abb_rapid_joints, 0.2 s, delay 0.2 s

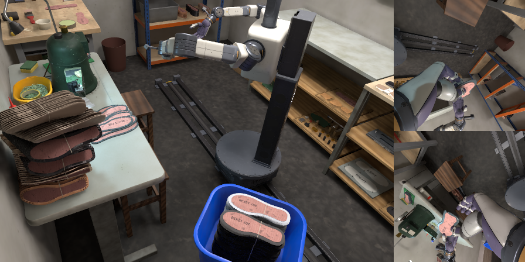R joints 81 67 -83 111 -71 39 -38, 570 -155 922, 39 92 2, 14 -4 -99, 46, tips 15 16 124, 21 77 125, 4 78 126, -12 78 122, -28 80 109. L joints -61 132 43 105 0 19 -88, 595 97 918, 38 -92 11, -6 9 99, 0, tips 16 -36 124, 22 -50 125, 5 -50 123, -12 -50 121, -28 -49 109. Torso joints 543. Base. Camera -266 1539 1706, 30 -70 -65, -89 -45 6
T_ROB_R: MoveAbsJ [81.1,67.0,-83.1,110.9,-71.1,39.0,-38.3], vmax, fine, tool0;
T_ROB_R: g_MoveTo 46.3;
T_ROB_R: Set_thumb [14.8,16.4,124.1];
T_ROB_R: Set_index [21.1,77.4,125.5];
T_ROB_R: Set_middle [3.7,77.8,125.6];
T_ROB_R: Set_ring [-12.5,78.2,121.6];
T_ROB_R: Set_little [-27.9,79.9,109.4];
T_ROB_L: MoveAbsJ [-61.0,131.7,42.8,104.8,0.1,18.7,-88.3], vmax, fine, tool0;
T_ROB_L: g_MoveTo 0.0;
T_ROB_L: Set_thumb [15.8,-35.7,124.4];
T_ROB_L: Set_index [21.9,-50.1,125.4];
T_ROB_L: Set_middle [4.9,-50.5,122.8];
T_ROB_L: Set_ring [-11.8,-49.5,120.6];
T_ROB_L: Set_little [-27.9,-48.7,109.5];
Set_torso [543.1];
Set_base [0.0,0.0,0.0];

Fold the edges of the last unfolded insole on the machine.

T_ROB_R: MoveAbsJ [81.0,67.1,-83.1,111.0,-71.2,38.8,-38.2], vmax, fine, tool0;
T_ROB_R: g_MoveTo 46.0;
T_ROB_R: Set_thumb [14.9,16.0,124.5];
T_ROB_R: Set_index [21.1,77.5,125.4];
T_ROB_R: Set_middle [4.1,77.9,125.5];
T_ROB_R: Set_ring [-12.5,78.3,121.6];
T_ROB_R: Set_little [-28.0,80.0,109.3];
T_ROB_L: MoveAbsJ [-60.8,131.7,42.7,104.8,0.3,18.8,-88.4], vmax, fine, tool0;
T_ROB_L: g_MoveTo 0.5;
T_ROB_L: Set_thumb [17.2,-48.8,120.4];
T_ROB_L: Set_index [20.4,-41.6,121.7];
T_ROB_L: Set_middle [4.9,-47.8,121.3];
T_ROB_L: Set_ring [-11.9,-48.1,120.0];
T_ROB_L: Set_little [-27.6,-49.4,109.4];
Set_base [0.1,-0.1,0.0];
